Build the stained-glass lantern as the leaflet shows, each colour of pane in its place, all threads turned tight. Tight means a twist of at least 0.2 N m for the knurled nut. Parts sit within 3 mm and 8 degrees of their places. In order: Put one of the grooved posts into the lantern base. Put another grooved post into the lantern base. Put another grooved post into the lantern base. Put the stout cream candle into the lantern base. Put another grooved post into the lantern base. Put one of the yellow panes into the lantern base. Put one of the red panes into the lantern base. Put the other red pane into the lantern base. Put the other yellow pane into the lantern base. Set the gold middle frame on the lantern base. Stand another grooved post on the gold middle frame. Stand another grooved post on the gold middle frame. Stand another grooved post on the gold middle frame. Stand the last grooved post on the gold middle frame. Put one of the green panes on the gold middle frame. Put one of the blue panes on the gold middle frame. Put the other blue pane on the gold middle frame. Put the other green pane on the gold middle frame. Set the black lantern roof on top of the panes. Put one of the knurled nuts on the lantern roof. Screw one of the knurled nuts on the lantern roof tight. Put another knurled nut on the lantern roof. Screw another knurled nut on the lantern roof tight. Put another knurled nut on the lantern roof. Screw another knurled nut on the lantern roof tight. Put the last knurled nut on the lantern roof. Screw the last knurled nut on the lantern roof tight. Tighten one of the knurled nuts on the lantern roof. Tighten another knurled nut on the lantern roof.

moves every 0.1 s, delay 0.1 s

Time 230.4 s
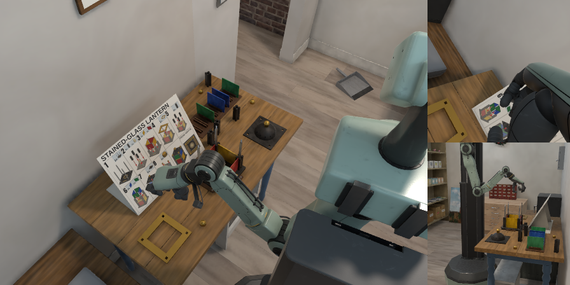C553 R466753393495599512402493520022t522528629i523585630m508553589r487548580e560750354

R499517501499518500500
R499517501500518500500
R499517501500518500500
R500517500500518500500
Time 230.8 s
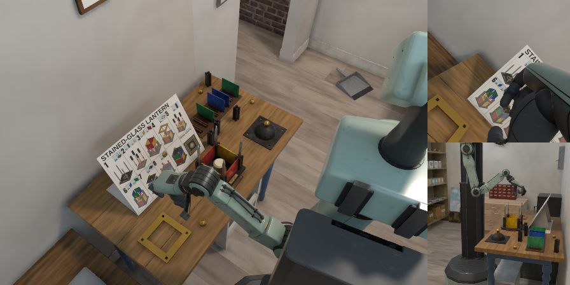C553 R466761393499599511412494547022t522528629i523585630m508553589r487548580e563751351

R500517500500518500500
R499517501499518500500
R499517501499518500500
R500517501500518500500
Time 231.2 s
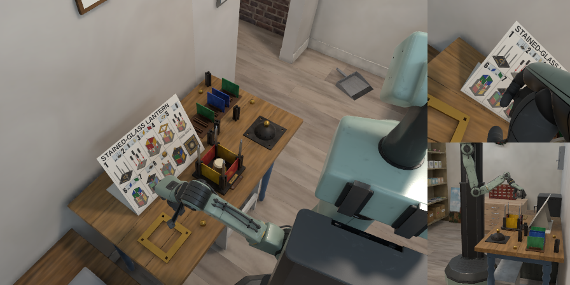C553 R466769393502600510428495570022t522528629i523585630m508553589r487548580e563752349

R500517501500518500500
R500517501500518501500
R499517501500518501500
R499517502500518501500
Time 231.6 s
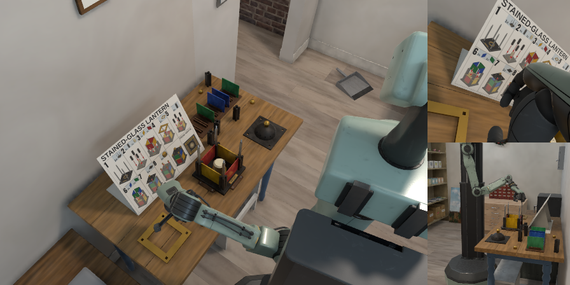C553 R466777394504600508451495587022t522528629i523585630m508553589r487548580e561751348

R499517501499518501500
R500517501499518501500
R500516501500518500500
R500517501500518500500
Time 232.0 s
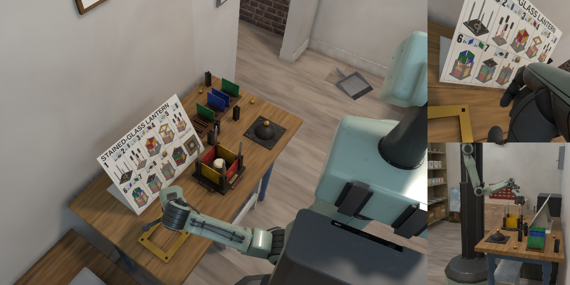C553 R465785394504600506478495597022t522528629i523585630m508553589r487548580e556750348

R499517501500518501500
R500517501499518501500
R500516501499518501500
R500516502500518500500
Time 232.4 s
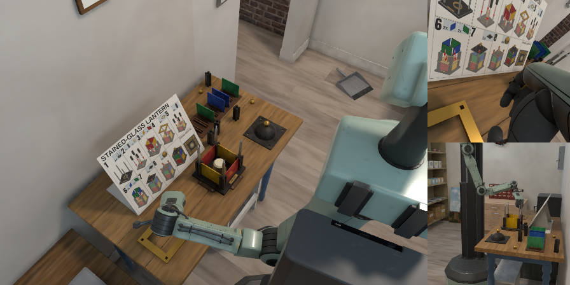C553 R465792395504600504506495600022t522528629i523585630m508553589r487548580e549748348

R500517502500518500500
R500517501499518501500
R500516501499517501500
R500516501500517501500
